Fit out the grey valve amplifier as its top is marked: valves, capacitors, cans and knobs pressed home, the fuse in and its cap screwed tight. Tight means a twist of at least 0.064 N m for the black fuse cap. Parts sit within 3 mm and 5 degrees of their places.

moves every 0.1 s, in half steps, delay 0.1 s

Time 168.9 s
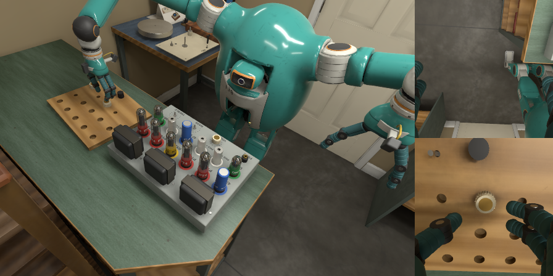C547 R417649430501600500579500438049t500467645i512532647m488533647e436568498 L594598328500600501421500561126t500575645i512426647m488426647e660560357

hold
hold
hold
R502512501t500505500i500495500m500495500
R502524501
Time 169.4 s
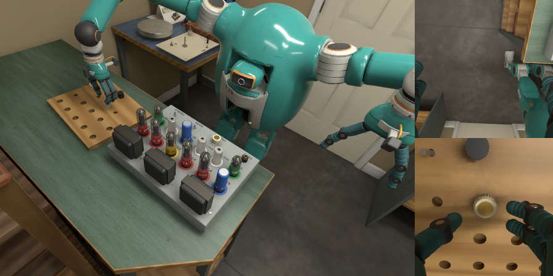C547 R417651430500600500579500438048t500467645i512532647m488533647e435569498 L594598328500600501421500561126t500575645i512426647m488426647e660560357

R502528501t500505500i500495500m500494500
R502522501t500505500i500495500m500494500e498502492
R500518500t500505500i500495500m500494500e499500495
R500512500t500505500i500495500m500494500e499500495
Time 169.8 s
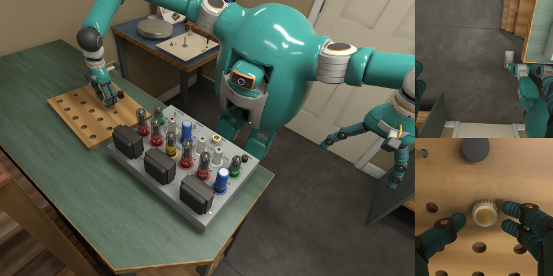C547 R417656430500600500579500438036t500473646i512526646m488526647e435570497 L594598328500600501421500561126t500575645i512426647m488426647e660560357

R500508500t500505500i500495500m500494500
R500502500t500505500i500495500m500494500
Rt500505500i500495500m500494500
Rt500502500i500495500m500494500
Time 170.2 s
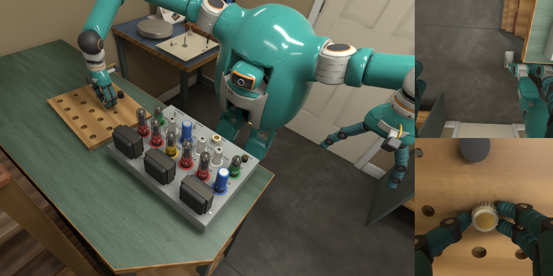C547 R417657430500600500579500438024t500479646i512521647m488519647e435570496 L594598328500600501421500561126t500575645i512426647m488426647e660560357

Rt500507498i500495499m500494498
Rt500523489i500483493m500483492
Rt500536479i500473487m500473486
Rt500537478i500471486m500472486
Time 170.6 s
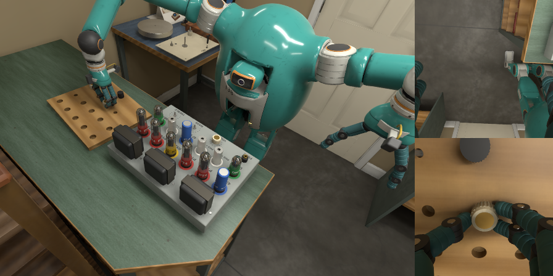C547 R417657430500600500579500438020t500481645i512519646m488516646e435570496 L594598328500600501421500561126t500575645i512426647m488426647e660560357

R500496500t500530483i500476489m500477489
R500476500t500526487i500478491m500479491
R503452499
R512426496
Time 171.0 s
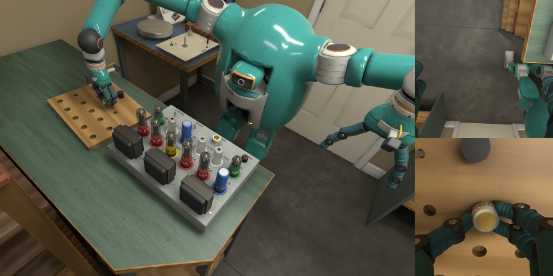C547 R417654430500600500579500438019t500482644i512519646m488516646e436569498 L594598328500600501421500561126t500575645i512426647m488426647e660560357

R528414489
R553420481
R576438473
R590456465
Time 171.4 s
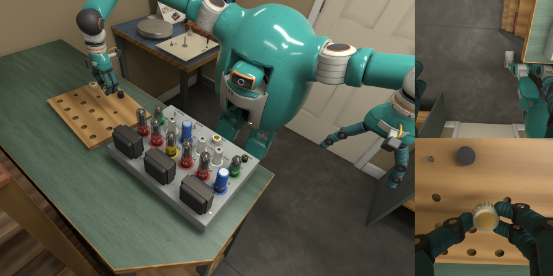C547 R426638427500600499579500438019t500482644i512519646m488516646e437564499 L594598328500600501421500561126t500575645i512426647m488426647e660560357

R595470461e500480469
R597476462499500497500
R600478462
R600482464i500478490
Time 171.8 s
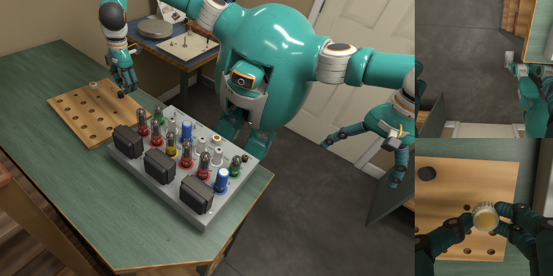C547 R446631419501600499579499438019t500482644i512519646m488516646e437561491 L594598328500600501421500561126t500575645i512426647m488426647e660560357

R597478462
R600478462499500497500e507478434
R600478462e511474430
R599478463
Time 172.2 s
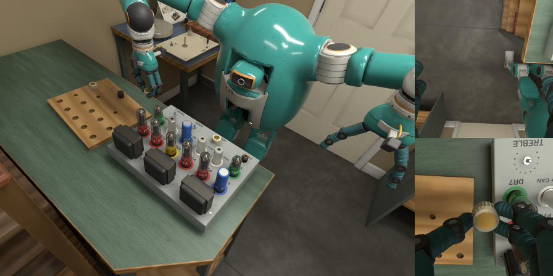C547 R468626411501600499579498438019t500482644i512519646m488516646e438556477 L594598328500600501421500561126t500575645i512426647m488426647e660560357

R599478463
R597484462499500497500
R597490462e529482420
R589510464e534486420
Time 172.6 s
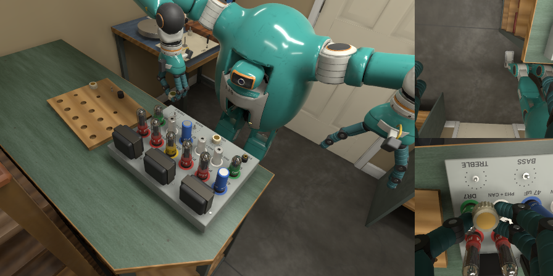C547 R489622402502600499579497438019t500482644i512519646m488516646e443552459 L594598328500600501421500561126t500575645i512426647m488426647e660560357

R576534471498500499500
R548564482
R523582493
R508574498i500477490
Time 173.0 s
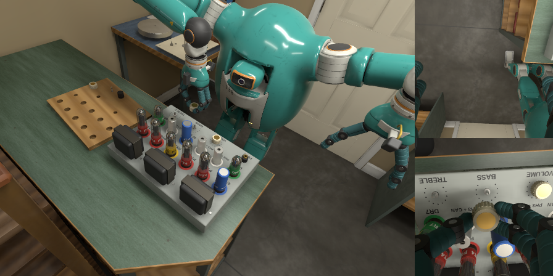C547 R503632397503600498579497438019t500482644i512519646m488516646e448557446 L595598328500600501421500561126t500575645i512426647m488426647e660560357

R503556499t500529485i500474489m500476489
R500530500
R500510500t500526488i500477490m500479491
R500500500498500499500
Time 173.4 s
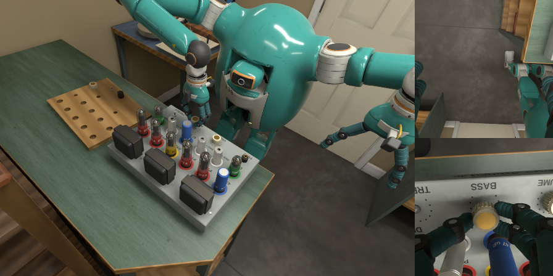C547 R504642397503600498579496438018t500482644i512519646m488516646e447561443 L594598328500600501421500561126t500575645i512426647m488426647e660560357

hold
R497500501
R499506502
R500510500
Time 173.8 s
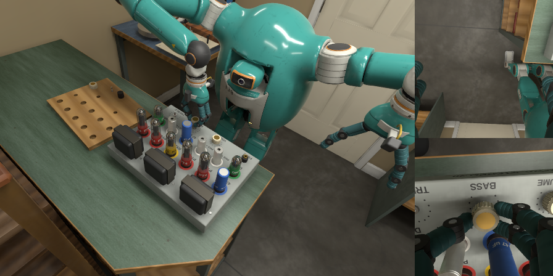C547 R503642397503600497579496438019t500482645i512519646m488516646e447561444 L594598328500600501421500561126t500575645i512426647m488426647e660560357

R502514501
R500516500e503502495
R500518500
R500518500
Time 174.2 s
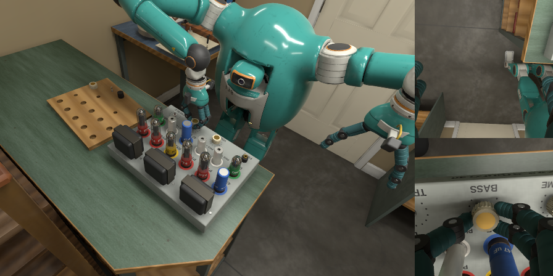C547 R504645397503600497579496438019t500482645i512519646m488516646e447562443 L594598328500600501421500561126t500575645i512426647m488426647e660560357

R500522500
R500522500
R500526500t500528486i500476490m500478490
R499530502t500532482i500475489m500475488
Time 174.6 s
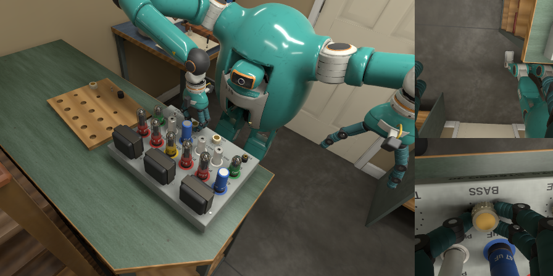C547 R504648397503600497579495438018t500481644i512518646m488516646e447564442 L595598329500600501421500561126t500575645i512426647m488426647e660560357

R499528502503500499500t500535478i500472487m500473486
R499524502t500537477i500471487m500472486
R499508502
R500494504
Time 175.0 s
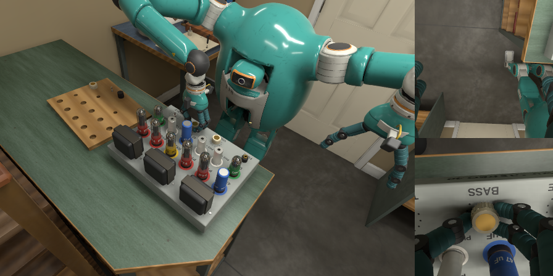C547 R504648397504600497579495439018t500482644i512518645m488514645e447564442 L594598328500600501421500561126t500575645i512426647m488426647e660560357

R500494504
R501494503
hold
hold
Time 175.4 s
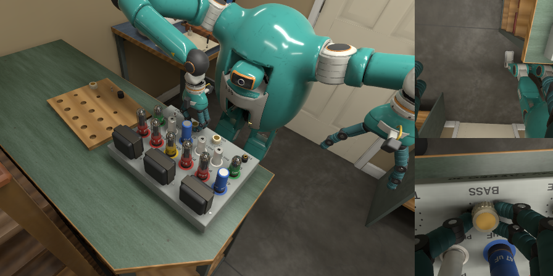C547 R504648397504600497579495439018t500482644i512519646m488515645e447564442 L594598328500600501421500561126t500575645i512426647m488426647e660560357

R501498503t500528485i500477490m500478490
Rt500510496i500492497m500492497
Rt500499500i500501500m500501500
Rt500498500i500502500m500502500
R499494502t500497500i500503500m500502500
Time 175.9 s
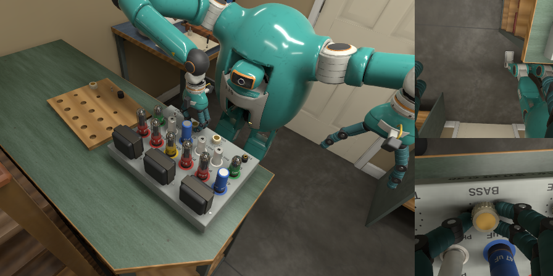C547 R504647397504600497579495438023t500480644i512521646m488518646e447564443 L594598328500600501421500561126t500575645i512426647m488426647e660560357

R499488502t500497500i500503500m500503500
R499470502t500488501i500512500m500514500
R499450502m500516500
R495428504i500508501m500512500e502456524
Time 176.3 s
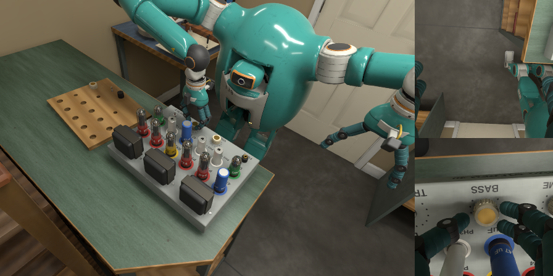C547 R503641397503600498579496438042t500470645i512530646m488529646e447561444 L594598328500600501421500561126t500575645i512426647m488426647e660560357

R486418508i500502500m500504500e499452537
R462428521
R436448534t500499500
R417478546502500501500
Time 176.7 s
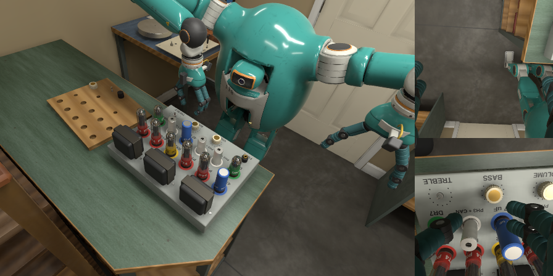C547 R496626402504600497579496438048t500467645i512532646m488533646e444554457 L595598328500600501421499561126t500575645i512426647m488426647e660560357

R410496549
R406508551e475514597
R406512551e482514596
R406514551502500501500e490512592
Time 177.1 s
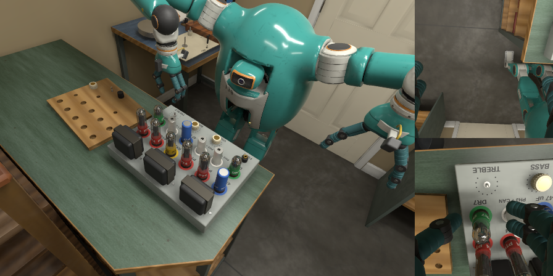C547 R476627413503600498579496438049t500467645i512532646m488533646e438556478 L594598328500600501421499561126t500575645i512426647m488426647e660560357

R406514551
R406512549501500503500
R406512549
R408512550
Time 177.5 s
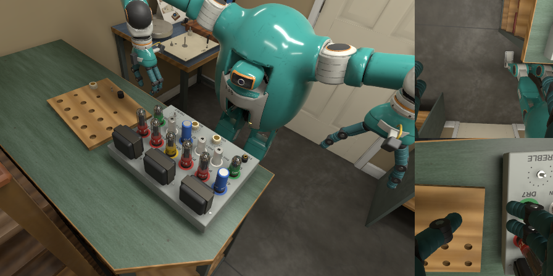C547 R456630424502600498579497439049t500467645i512532646m488533646e438560496 L594598328500600501421499561126t500575645i512426647m488426647e660560357

R406512551
R406514551
R408514550501500503500
R408514550
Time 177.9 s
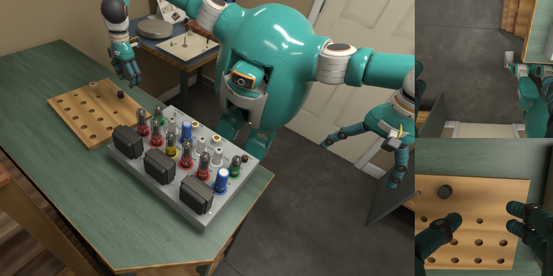C547 R436632435502600499579498438049t500467645i512532646m488533646e440563509 L594598328500600501421499561126t500575645i512426647m488426647e660560357

R406512549
R408512550502500501500
R408514550
R406518551
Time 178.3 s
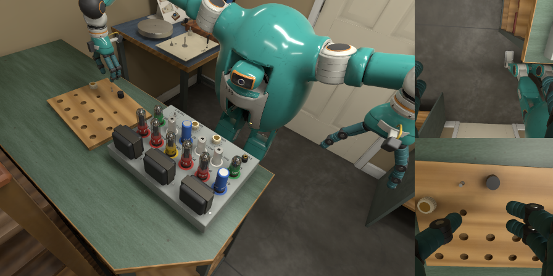C547 R415635446502600499579498438049t500467645i512532646m488533646e442564514 L594598328500600501421499561126t500575645i512426647m488426647e660560357

R411526547501500503500
R422542542e496504491
R435556535
R458556519
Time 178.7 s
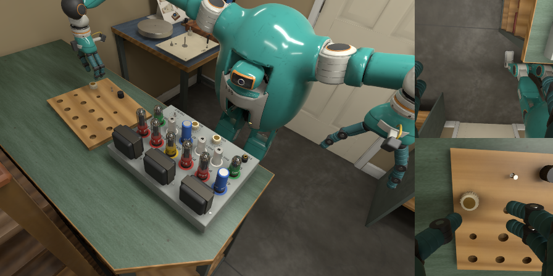C547 R398644455501600500579499439049t500467645i512532646m488533646e441566513 L594598328500600501421500561126t500575645i512426647m488426647e660560357

R479550511
R496528502
R500508500
hold
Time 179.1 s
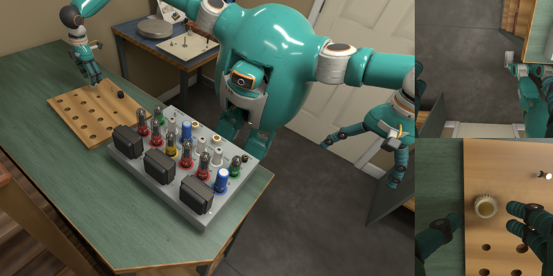C547 R396650457501600500579499439049t500467645i512532646m488533646e440567511 L594598328500600501421500561126t500575645i512426647m488426647e660560357

hold
R502512501t500504500i500496500m500495500
R504524500
R503528499t500504500i500496500
R501524498t500504500i500496500m500495500
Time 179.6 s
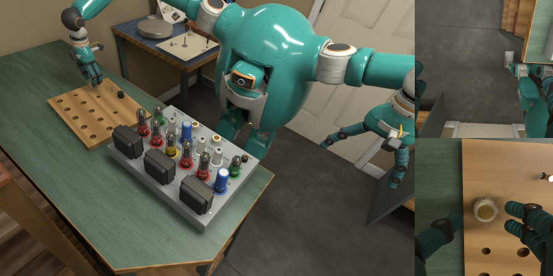C547 R396654457500600500579500439042t500470645i512529646m488529646e439568511 L594598328500600501421500561126t500575645i512426647m488426647e660560357

R500520500t500504500i500496500
R500514500t500504500i500496500m500496500
Rt500504500i500496500m500496500
R500502500t500504500i500496500m500496500
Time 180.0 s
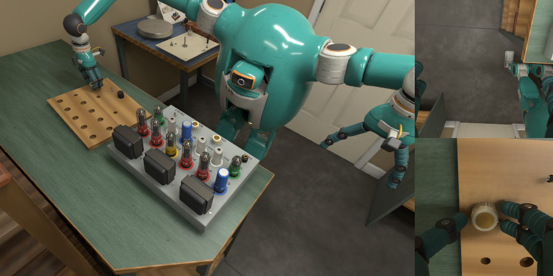C547 R396657457500600500579500439034t500474645i512525646m488525646e439569510 L594598328500600501421500561126t500575645i512426647m488426647e660560357

Rt500504500i500496500m500496500
Rt500504500i500496500m500496500
Rt500504500i500496500m500496500
Rt500504500i500496500m500496500
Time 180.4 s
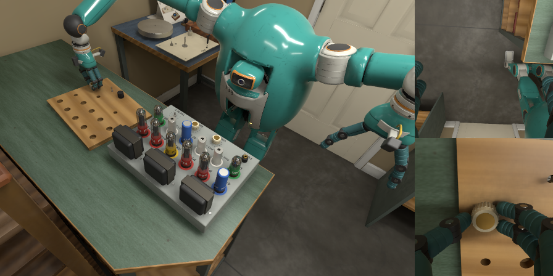C547 R396658457500600500579500439025t500479645i512521646m488520646e439569510 L594598328500600501421500561126t500575645i512426647m488426647e660560357

Rt500499500i500501500m500496500
Rt500507498i500495499m500495499
R500498500t500523490i500483494m500484494
R503478499t500535480i500473488m500475488
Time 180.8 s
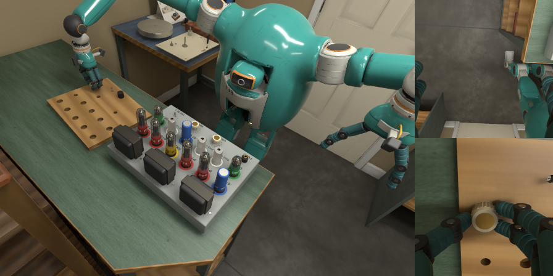C547 R396657457500600500579500439021t500481645i512519646m488518647e439569510 L594598328500600501421500561126t500575645i512426647m488426647e660560357

R509456496t500528485i500478490m500478490
R533448484t500527486i500477490
R557450471t500526487i500476490m500478490
R577462460
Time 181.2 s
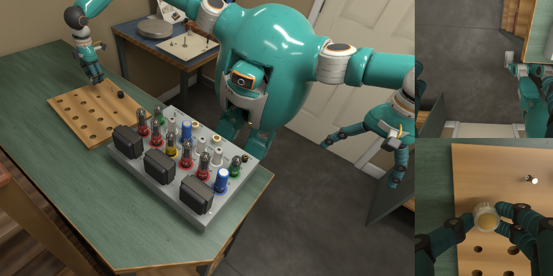C547 R403647453500600500579500439019t500483644i512520646m488518646e441566513 L594598328500600501421500561126t500575645i512426647m488426647e660560357

R588476457
R593486453
R593490453499500497500
R595492454e495492481
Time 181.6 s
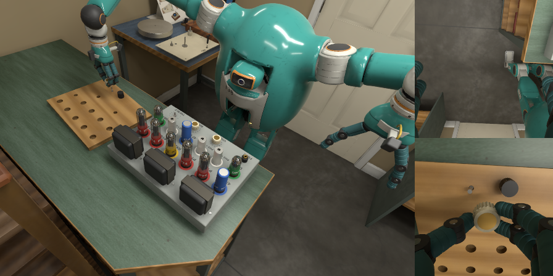C547 R422644443500600500579499438019t500483644i512519646m488517646e441565513 L594598328500600501421500561126t500575645i512426647m488426647e660560357

R593490453e492490474
R594490451498500499500e490492466
R593492453e490494459
R593492453499500497500
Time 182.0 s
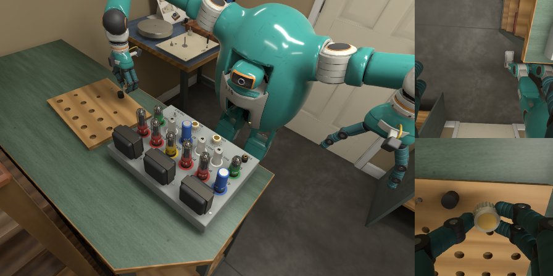C547 R443642433501600499579499438019t500483644i512519646m488517646e439563506 L594598328500600501421500561126t500575645i512426647m488426647e660560357

R593492453499500497500
R593492453
R593492453
R593492453499500497500e495488418
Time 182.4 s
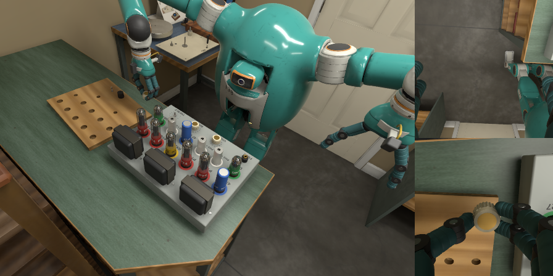C547 R463640423501600498579498438019t500483644i512519646m488517646e436563491 L594598328500600501421500561126t500575645i512426647m488426647e660560357

R592492455
R586496458
R575500463498500499500
R550512474
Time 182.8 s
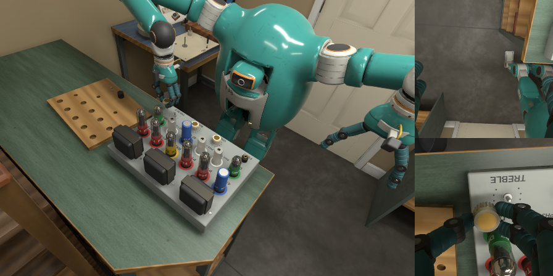C547 R481639414502600498579497438019t500483644i512519646m488517646e437561473 L594598328500600501421500561126t500575645i512426647m488426647e660560357

R527520486
R510516494499500497500
Rt500525488m500477490
hold
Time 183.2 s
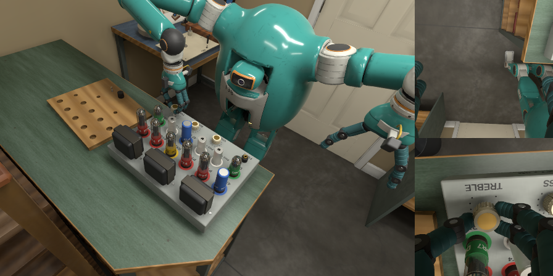C547 R485642412503600497579496439019t500483644i512519646m488517646e437562468 L594598328500600501421500561126t500575645i512426647m488426647e660560357

hold
R499506502498500499500
R497512501
R499514502
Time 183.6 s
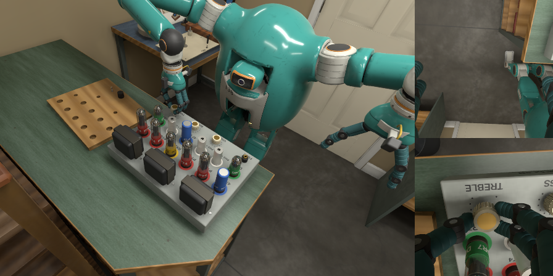C547 R485643412504600497579495439019t500482644i512519646m488517646e437563469 L594598328500600501421500561126t500575645i512426647m488426647e660560357

R500514500
R500518500
R500520500
R500522500t500527486i500475489m500476489e500506493
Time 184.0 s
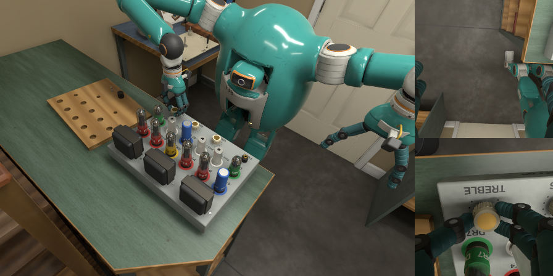C547 R485647412504600497579495439019t500483644i512519646m488517646e436565468 L595598328500600501421500561126t500575645i512426647m488426647e660560357

R498522499e499506495
R498526499t500529485i500474488m500475488e500510493
R497530501t500533481i500472488m500473488
R499528502t500537477i500470486m500471486
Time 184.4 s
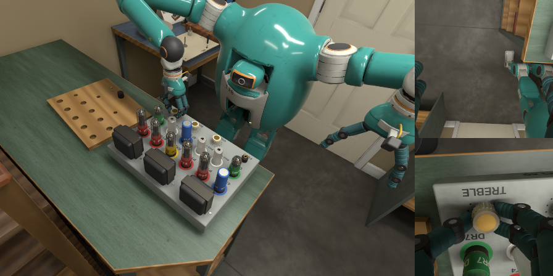C547 R485648412503600496579495439018t500482644i512518645m488516645e437565467 L595598329500600501421500561126t500575645i512426647m488426647e660559357

R499524502i500470487
R499510502
R498496503
R498494503
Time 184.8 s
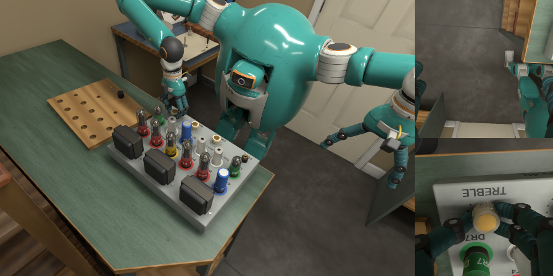C547 R485648412504600496579495439018t500483644i512519646m488516645e437565467 L594598328500600501421500561126t500575645i512426647m488426647e660560357

hold
hold
R499496502
Rt500528485i500476490m500477490
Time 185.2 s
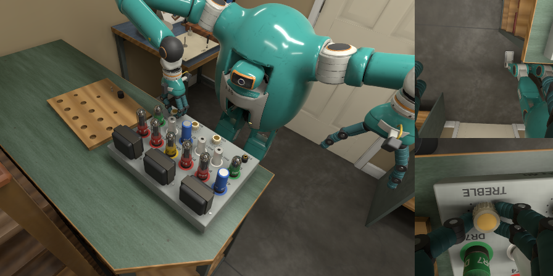C547 R485648412504600496579494439018t500482644i512519646m488517645e437565468 L594598328500600501421500561126t500575645i512426647m488426647e660560357

R499498502t500510496i500491497m500492497
R499500502t500499500i500501500m500501500
Rt500498500i500502500m500502500
Rt500497500i500503500m500503500
R499496502t500497500i500503500m500503500
R499488502
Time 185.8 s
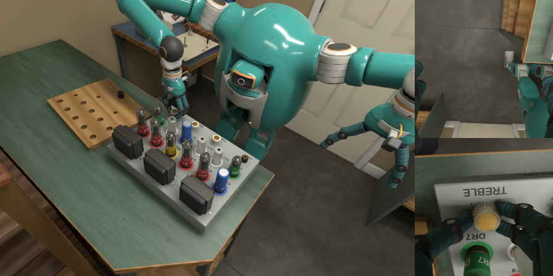C547 R485648412504600496579495439025t500479644i512523646m488520646e437565468 L594598328500600501421500561126t500575645i512426647m488426647e660560357

R500470500i500502500
R496454502i500501500m500501500
R481452512t500499500i500499500m500502500
R461460523498498499500t500498500i500500501
